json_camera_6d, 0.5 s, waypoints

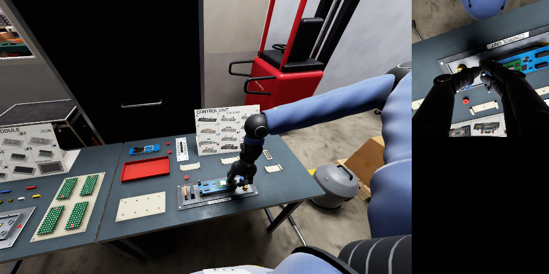R 159 234 761, -6 72 69, -98 -16 7, 0, tips 0 -11 177, 15 10 179, -15 11 178. Base. Head -12 43. Camera 778, 0 -73 -68
{"arm": {"position": [0.159, 0.234, 0.761], "rotation": [-0.162, 0.677, -0.718, -0.985, -0.157, 0.074], "gripper": 0.000, "thumb": [0.000, -0.011, 0.177], "index": [0.015, 0.010, 0.179], "middle": [-0.015, 0.011, 0.178]}, "base": [0.000, 0.000, 0.000], "head": [-0.202, 0.749]}

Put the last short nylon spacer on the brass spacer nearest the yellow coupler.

{"arm": {"position": [0.159, 0.239, 0.765], "rotation": [-0.161, 0.679, -0.717, -0.985, -0.157, 0.072], "gripper": 0.000, "thumb": [0.000, -0.007, 0.174], "index": [0.015, 0.005, 0.176], "middle": [-0.015, 0.008, 0.177]}, "base": [0.000, 0.000, 0.000], "head": [-0.204, 0.750]}
